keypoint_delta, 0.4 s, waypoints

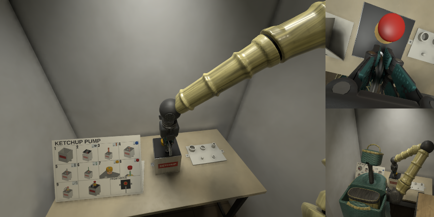R 24 467 440, -2 98 19, 99 -1 15, 10. Camera 694, 0 51 86, 100 0 0

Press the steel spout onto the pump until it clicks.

R500506500509501502490501499
